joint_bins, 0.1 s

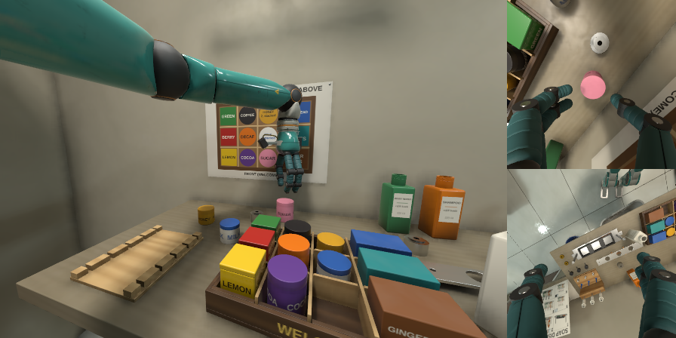R joints 136 70 -92 67 118 -115 -61, 476 -305 427, 0 0 -100, 0 100 0, 126, tips 0 -75 146, 12 74 147, -12 74 147. L joints 96 55 -78 61 -83 89 78, 601 295 108, -1 0 -100, 60 80 -1, 55, tips 0 37 145, 12 -35 146, -12 -36 146. Torso joints 469. Base. Head 40 8. Camera 178 60 220, 76 64 -14, 64 -77 0

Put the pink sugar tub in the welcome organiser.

128 128 128 128 128 128 128 255 128 128 128 128 128 128 128 128 128 128 128 128 128 128 128 128 114 128 128 128 128 128 128 128 128 128 128 128 128 128 128 128
